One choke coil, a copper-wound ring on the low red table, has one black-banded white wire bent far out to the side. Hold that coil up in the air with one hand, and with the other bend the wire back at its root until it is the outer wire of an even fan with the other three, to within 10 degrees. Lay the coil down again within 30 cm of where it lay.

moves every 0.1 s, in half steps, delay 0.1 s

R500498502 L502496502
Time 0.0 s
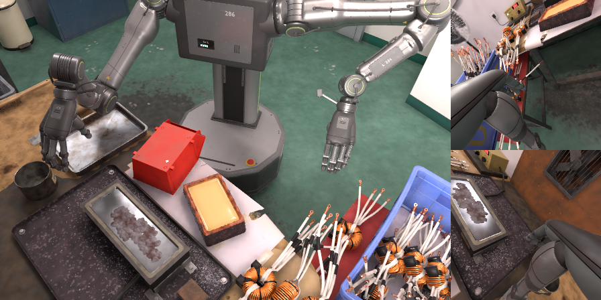C548 R378701425500600500469500405114t518487647i525624648m505625649r485625645l467623622e375712501 L581737450500600500530500595114t518513647i525376648m505376649r485375645l467377622e655638510

R500494502 L502492502e500496500
R500482502e502484498 L502480504e500486500
R498466502e502468500 L500464504e500470500
R498448502e500452498 L500446504e484418480
R498432504e498438496 L502430504e462370458
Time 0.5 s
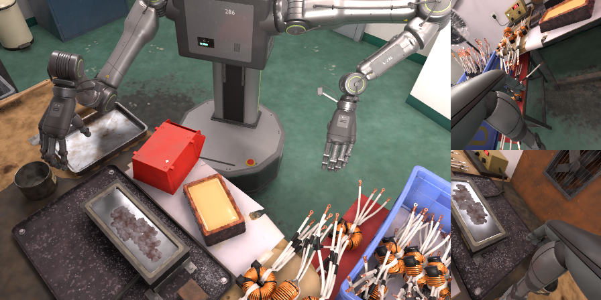C548 R378697425500600500469500405114t518487647i525624648m505625649r485625645l467623622e375708501 L581733450500600500530500595114t518513647i525376648m505376649r485375645l467377622e654634509

R498430502e498434496 L502426504e466372460
R498430502e500434496 L502426504e477394474
R500434502e502436498 L502428504e491420489
R502434502e502436498 L504430504e496432498
R500434504e502436500 L504430504e498434498
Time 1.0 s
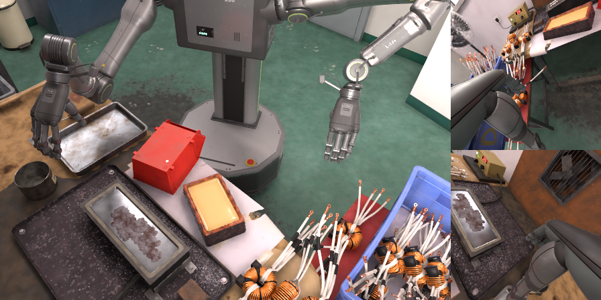C548 R378684425500600500470500405114t518487647i525624648m505625649r485625645l467623622e375696501 L581720450500600500530500595114t518513647i525376648m505376649r485375645l467377622e650613505

R498434504e500436500 L504430504e498434498
R498436504e502438500 L504432504e504444504
R498446502e504444502 L504442504e532504537
R500460502e504460502 L504456502e534524540
R500478502 Le527530531
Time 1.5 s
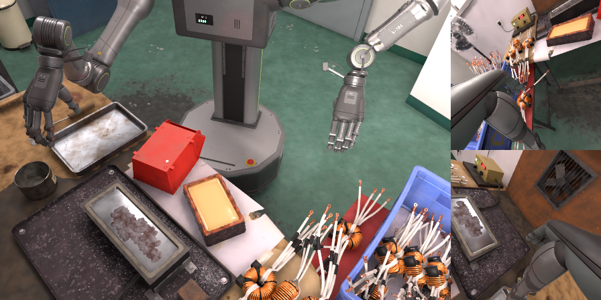C548 R378673425500600500469500405114t518487647i525624648m505625649r485625645l467623622e375684501 L581709450500600500530500595114t518513647i525376648m505375649r485375645l467377622e653607508

hold
hold
hold
hold
hold
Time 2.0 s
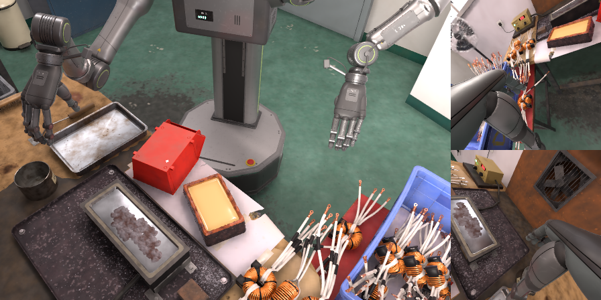C548 R378672425500600500469500405114t518487647i525624648m505625649r485625645l467623622e375683501 L581708450500600500530500595114t518513647i525376648m505375649r485375645l467377622e655609510

hold
Rt504502501i500502499
Rt536525502i501512495m500509499r500503499
Rt566560488i504530484m500522496r499514495l497504497
Rt566593465i505539475m500540486r497525490l493512492
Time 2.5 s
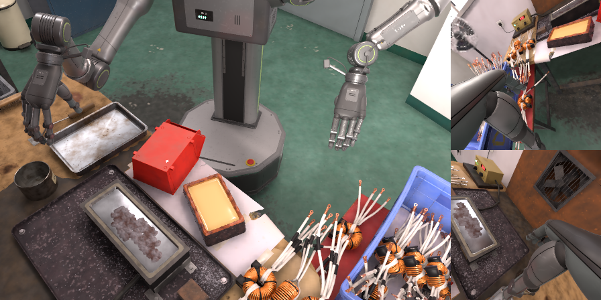C548 R378672425500600500469500405107t553509649i526635644m505634648r485629643l466623622e375683501 L581708450500600500530500595114t518513647i525376648m505375649r485375645l467377622e655609510

Rt526605445i505534473m501546476r495535481l489519484
Rt484583451i503518483r495532478l488522479
Rm500517486l492513487
Rt488513493m500502498r499504496l497504496
Rt496497506i502497502m500476516r501489509l499501498
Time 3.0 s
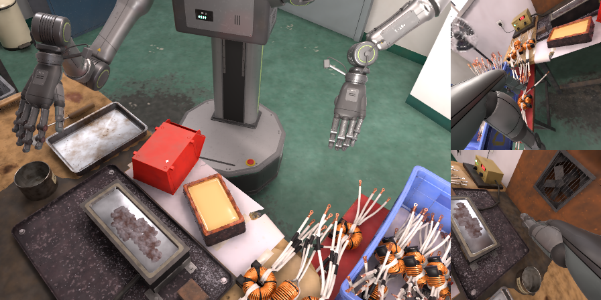C548 R378672425500600500469500405033t570621590i531664623m505680624r479669620l453645604e375683501 L581708450500600500530500595114t518513647i525376648m505376649r485375645l467377622e655609510

Rt493487515i503487510m500408522r503446525l503475517
Rt480481519i503473518m501373477r507392501l512426514
Rt470481515i503479514m501399434r508390447l519403477
Rt472488508i502486508m501456432r506432427l515428445
Ri501495502r502483446l510474448
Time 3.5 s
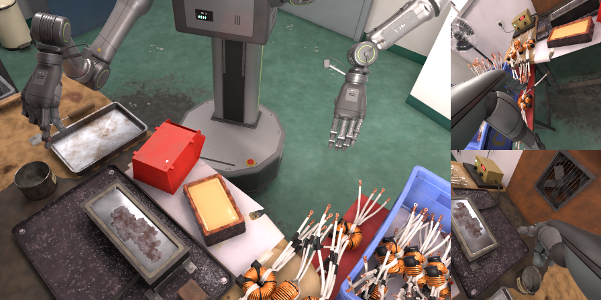C548 R378672425500600500469500405000t550601618i535639641m506547585r488543589l470545592e375683501 L581708450500600500530500595114t518513647i525376648m505375649r485375645l467377622e655609510

Rt490493495i499493503m500501491l504498477
Rt502492496i499494502m500500497r500501495l502501494
Rt510496499i491494503l501500496
Rt511502493i491493503
Rt506503493
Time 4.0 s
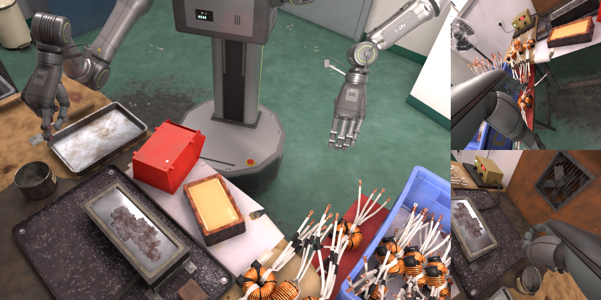C548 R378672425500600500469500405000t546595611i528630645m506548576r489545570l474544566e375683501 L581708450500600500530500595114t518513647i525376648m505375649r485375645l467377622e655609510

Rt500503494i497492503
Rt497502497i499492503
Rt497501497
hold
hold
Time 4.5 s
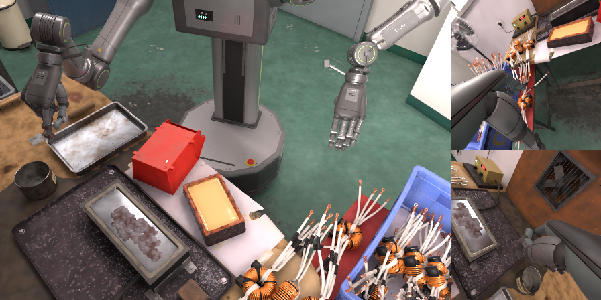C548 R378672425500600500469500405000t545598603i525619649m506548576r489545570l474544565e375683501 L581708450500600500530500595114t518513647i525376648m505375649r485375645l467377622e655609510

Rt499500499i500499500
hold
hold
hold
hold
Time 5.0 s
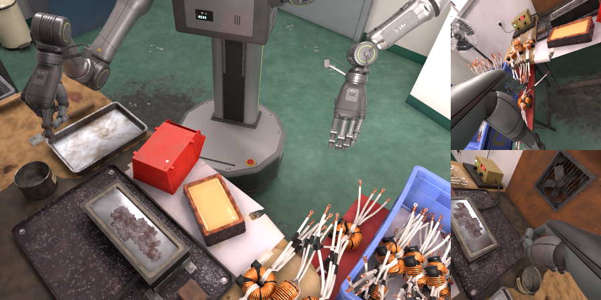C548 R378672425500600500469500405000t544599602i525618649m506548576r489545570l474544565e375683501 L581708450500600500530500595114t518513647i525376648m505375649r485375645l467377622e655609510

R498496504
hold
hold
R500498504
hold
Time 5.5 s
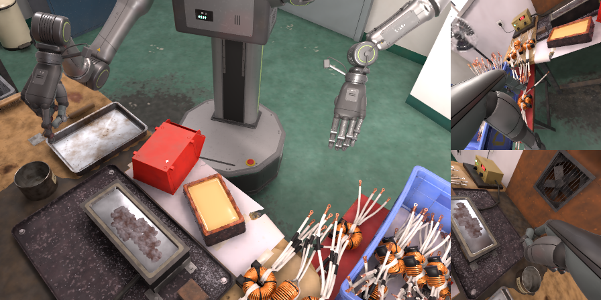C548 R378671425500600500470500405000t544599602i525618649m506548576r489545570l474544565e375683501 L581708450500600500530500595114t518513647i525376648m505375649r485375645l467377622e655609510

hold
L504502496498496500500t500497501i500503501m500503500r500503500l500502501
L507510489500492502500t500495501i500505501m500505500r500505500l500503502
L510520479500486504500m500505500r500505500
L511530473501482506500t500495500i500504500m500505500r500505500
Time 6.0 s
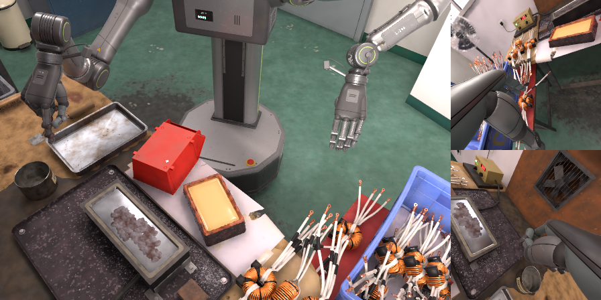C548 R378671425500600500469500405000t544599602i525618649m506548576r489545570l474544565e375683501 L582709448499600500527500596110t518508648i525381650m505380649r485379645l467380624e658619514

L511536467499478506500t500496500i500503500m500505500r500505500l500503502
L512546457499472508500t500498500i500501500m500501500l500503502
L515554447499466508500t500487502i500506501m500504500
L518564438499460510500t500499500i500501500m500501500l500501500
L521572430499456512500t500494501i500502500m500502500
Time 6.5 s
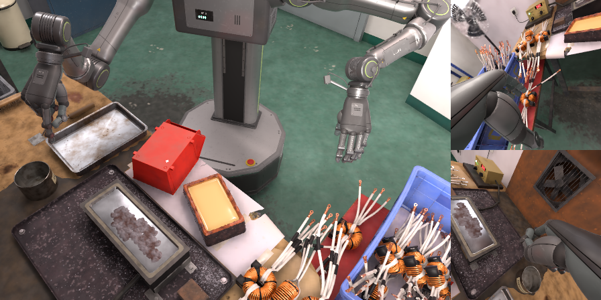C548 R378671425500600500469500405000t544599602i525618649m506548576r489545570l474544565e375683501 L585718439494600499508501600094t518498649i525387650m505385649r485384645l467386627e657654521

L522578426497454514500t500505499i500497499l500498499
L524582422495452514500i500500499
L524584420495450512500
L526584420493448511500
L526584420493448511500
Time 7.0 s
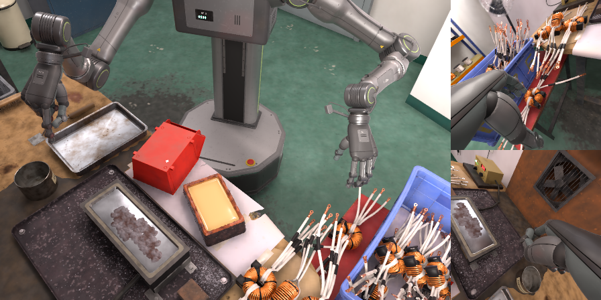C548 R378671425500600500469500405000t544599602i525618649m506548576r489545570l474544565e375683501 L589734424486599495477502597099t518503648i525386649m505385649r485384645l468386627e644686521

L524584420491448511500
L526584418491448509500
L524584418489448509500
L524582422489450507500
L523576428489454507500
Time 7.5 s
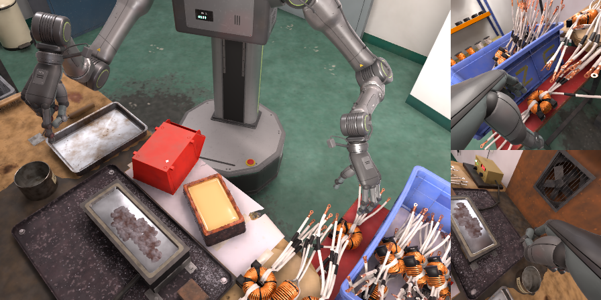C548 R378671425500600500469500405000t544599602i525618649m506548576r489545570l474544565e375683501 L594750407481597484446503584100t518503648i525386649m505385649r485384645l468386627e627706517

L520564440489460505500
L517546453492468503500
L511528469
L508512483494488499500
hold
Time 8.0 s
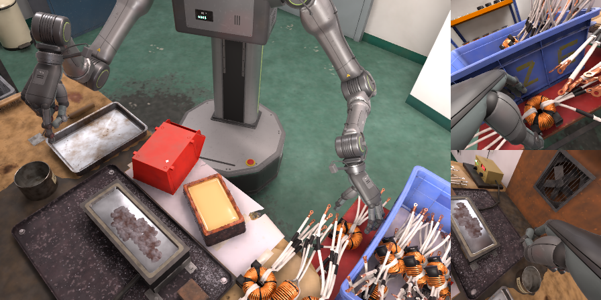C548 R378671425500600500469500405000t544599602i525618649m506548576r489545570l474544565e375683501 L596760398482596477431505572100t518503648i525386649m505385649r485384645l468386627e616713512

L502500500
hold
hold
hold
hold
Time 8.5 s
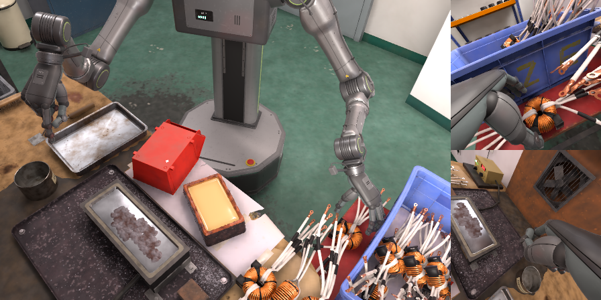C548 R378671425500600500469500405000t544599602i525618649m506548576r489545570l474544565e375683501 L597760398483595476430506571100t518503648i525386649m505385649r485384645l468386627e616713512

hold
L500494502
hold
hold
hold
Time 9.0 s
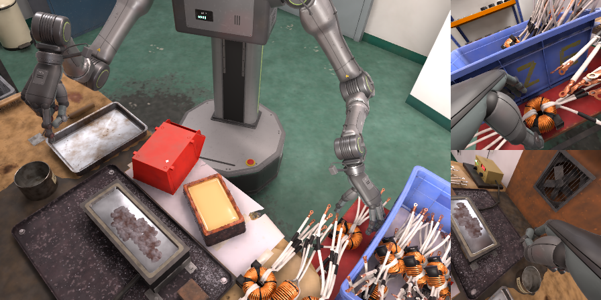C548 R378671425500600500469500405000t544599602i525618649m506548576r489545570l474544565e375683501 L597760398483595476430506571100t518503648i525386649m505385649r485384645l468386627e616713512

L500496502
hold
hold
L496504496
L493514489
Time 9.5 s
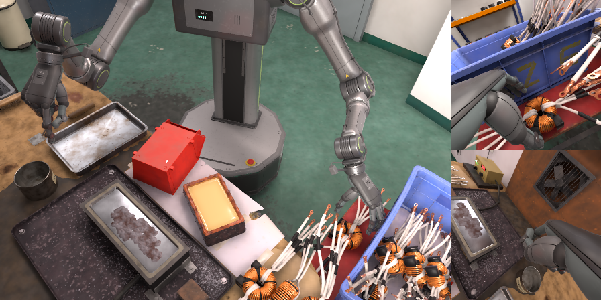C548 R378671425500600500469500405000t544599602i525618649m506548576r489545570l474544565e375683501 L597760398483595476430506571100t518503648i525386649m505385649r485384645l468386627e616713512

L486532480
L482548478
L482558480500500500500
L487560487
L490552495
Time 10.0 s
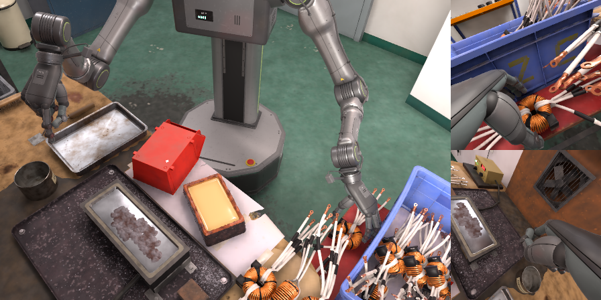C548 R378671425500600500469500405000t544599602i525618649m506548576r489545570l474544565e375683501 L594769394483596476430505571099t518503648i525386649m505386649r485384645l468386627e609717510

L494542499
L496528500m500499500
Li500501501
L500508502
L500502502i500502501
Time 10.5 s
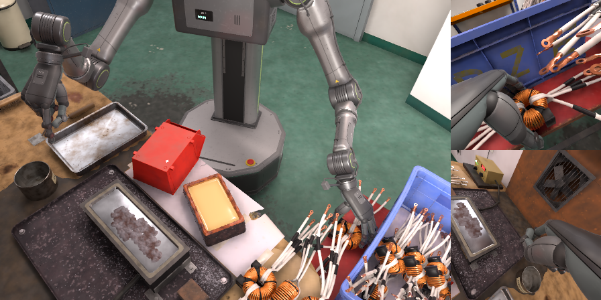C548 R378672425500600500469500405000t544599602i525618649m506548576r489545570l474544565e375683501 L593774393484596475430506571101t518503648i525384649m505385649r485384645l468386627e605719510

hold
Li500502501m499500500
Lt500499500i500501500m499502500r500502500l500502501
Lt500496500i499500500m500505500r500505500l500505502
Lt500493500i500499500m500508500r500508500l500508503
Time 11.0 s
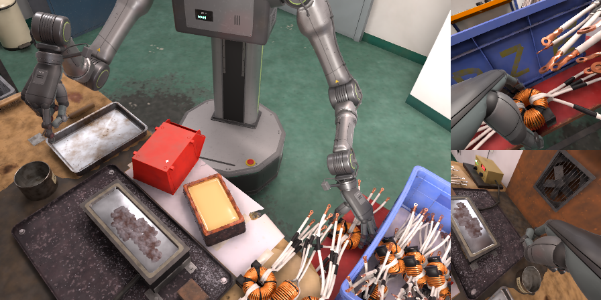C548 R378671425500600500469500405000t544599602i525618649m506548576r489545570l474544565e375683501 L593775394483596476430506571098t518502648i525384649m504387649r485386645l468388628e605719510

Lt500490500m501500500r500510500l500510502
Lt500490500m500499500r500511500l500510501
Lt500490500i500499500r500511500l500509500
Lt499500500m499500500r500506500l500506500
Lt500490500i500506501m500504500r500491500l500488498
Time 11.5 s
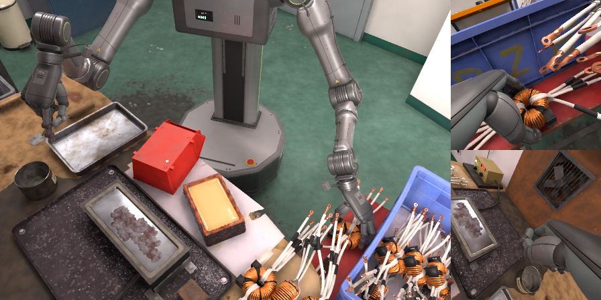C548 R378671425500600500469500405000t544599602i525618649m506548576r489545570l474544565e375683501 L593775394483596476430505571089t518491648i525382649m505387649r485401645l468403630e606719510

Lt501477498i499514502m500508500
Lt502466496i499519502m500511500
Lm500511499l500497499
R504496500500496500500 L500492502t502466495i500519501m501514499r500505500l500501501
R510496499500492500500 L500490504r500505500
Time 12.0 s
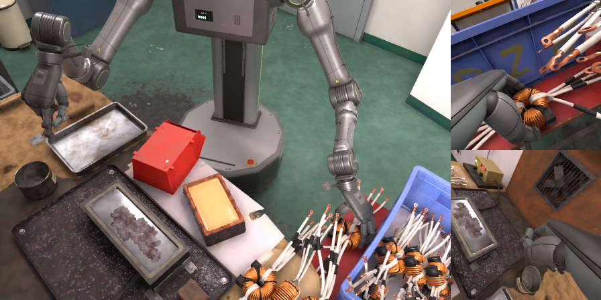C548 R378671425500600500470500405000t544599602i525618649m506548576r489545570l474544565e375683501 L593775394483596476430505571083t518488648i525386650m504388649r485391645l467389628e606719510

R520494496498486502500 L499484508r500505500l500502501
R527494495498482502500 L499478514r500501500
R535492491498476502500 L498470522500502500500m500514499r500498500
R543492490498470504500 L496464536
R556494485498462504500 L496460560502504500500
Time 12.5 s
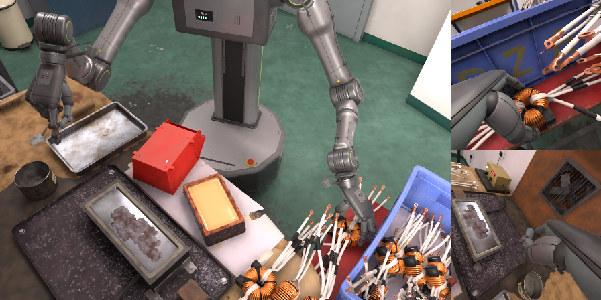C548 R383671423498600499482499402000t544599602i525618649m506548576r489545570l474544565e377683500 L593772396483596476430505571083t517488649i525387650m504388649r485394645l467391629e608719512

R564496482497456506500 L495452588502504500500i499518501r500502500
R570498483497454506500 L493448614504506500500
R570502483497454506500 L489448632504508500500
R568504485498456504500 L488450641504508502500t504466494r500498500
R564508486498458504500 L487452647504508502500
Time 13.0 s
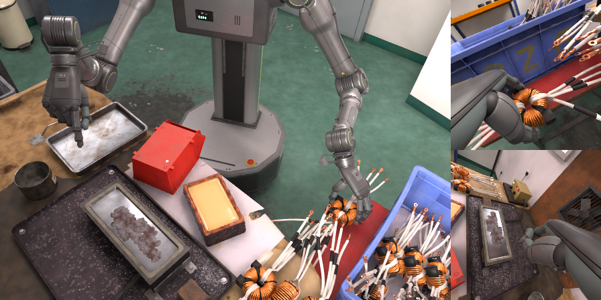C548 R396671419495600497511498401000t544599602i525618649m506548576r489545570l474544565e384683496 L592764416482596479432504574083t517488649i525387650m504388649r485395645l467391629e617717528

R564510486498460504500 L485450647504506504500
R566512486498460504500 L481446645501506508500r500502500
R572516487498458504500 L477434630497502512500
R578518486496454504500 L471420610490498515500
R582522486495452506500 L459406568486494517500r500498500
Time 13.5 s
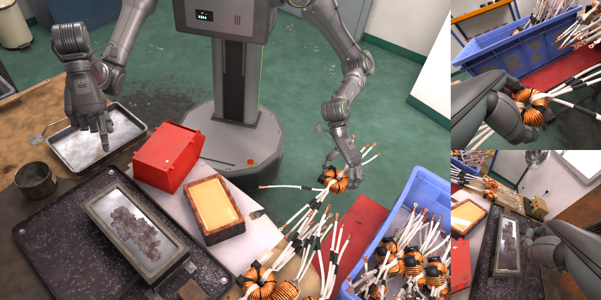C548 R409673416493600495538498408000t544599602i525618649m506548576r489545570l474544565e393685493 L588754442478595478434502575083t517488648i525387650m504388649r485396645l467391629e626710549

R584522486495450506500 L445396527482490516500
R582522488497452506500 L429394485483490512500
R577522490497454506500 L414396457485490509500r500502500
R573520491496458504500 L402402440488492503500
R569520493496460504500 L392408433492494499500
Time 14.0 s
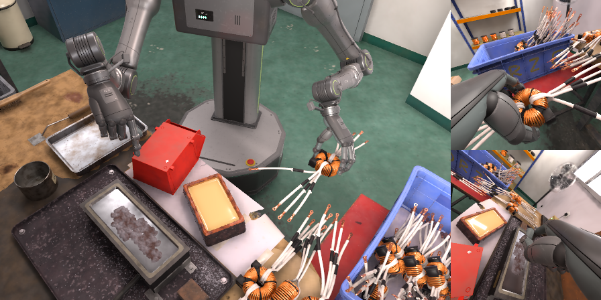C548 R425678413491599490565498424000t544599602i525618649m506548576r489545570l474544565e404686490 L575736440473590467429504570083t517488648i525387650m504388649r485395645l467391629e620716544

R565520492496462504500 L386414432494494495500i499519501r500498500
R563522492496462504500 L380418434499496494500
R563524492496464502500 L376422435501498492500
R561528492496464502500 L374426437503498490500t504467494r500502500
R563532492496462502500 L372428437503498490500
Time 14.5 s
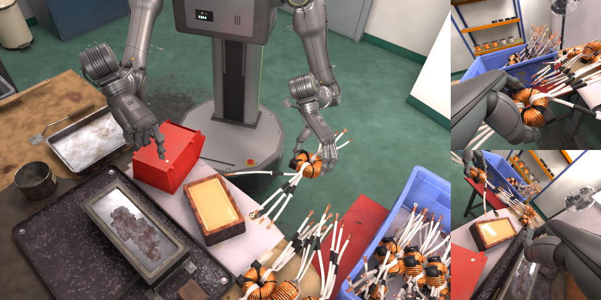C548 R437683411492599485582498442000t544599602i525618649m506548576r489545570l474544565e413687489 L554721427478591465427509568083t517488648i525387650m504388649r485394645l467391629e583731518

R565536492496460502500 L369428439503498492500
R567542493494458501500 L369428441503498492500r500498500
R569546491494458501500 L371430443503498494500
R567548491494460501500 L378434450503498494500
R561546492494462501500 L392440455r500502500
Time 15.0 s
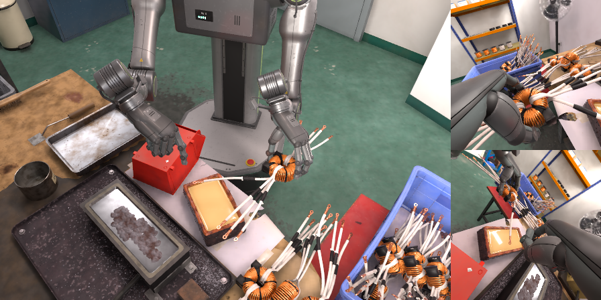C548 R450691408495598481594498466000t544599602i525618649m506548576r489545570l474544565e422688489 L530710415483593467427510567083t518488648i525387650m504388649r485393645l467391629e543729500

R549538495496470500500 L415452465
R535528495496478500500 L440464478500498498500
L465476488r500498500
R510506501 L482484496
hold
